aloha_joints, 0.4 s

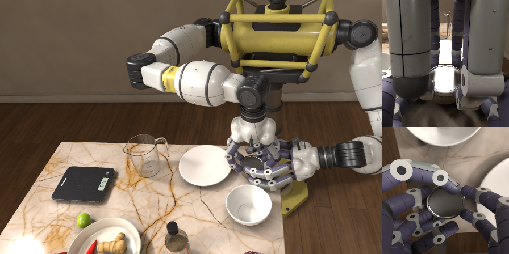R joints 98 16 -87 94 -82 94 -17, 650 -12 962, 0 0 -100, 9 -100 0, 64, tips 32 -43 233, 29 47 233, -29 47 233, -29 -44 233. L joints 32 24 -26 111 -90 67 -130, 649 -10 954, 8 -96 -27, -100 -8 0, 64, tips 29 45 235, 29 -45 235, -29 -51 235, -29 51 235. Torso joints 565. Camera 1413 94 1851, -69 -30 -66, -30 95 -12
[0.553, 0.415, -0.451, 1.931, -1.571, 1.171, -2.268, 0.32, 0.029, 0.045, 0.235, 0.029, -0.045, 0.235, -0.029, -0.051, 0.235, -0.029, 0.051, 0.235, 1.718, 0.285, -1.524, 1.635, -1.428, 1.646, -0.300, 0.32, 0.032, -0.043, 0.233, 0.029, 0.047, 0.233, -0.029, 0.047, 0.233, -0.029, -0.044, 0.233, 0.565]

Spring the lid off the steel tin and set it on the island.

[0.548, 0.414, -0.455, 1.931, -1.578, 1.170, -2.267, 0.40, 0.029, 0.058, 0.235, 0.029, -0.058, 0.235, -0.029, -0.019, 0.224, -0.029, 0.021, 0.225, 1.719, 0.285, -1.524, 1.634, -1.427, 1.647, -0.300, 0.25, 0.030, -0.007, 0.220, 0.029, -0.010, 0.210, -0.029, -0.010, 0.210, -0.029, 0.011, 0.210, 0.564]
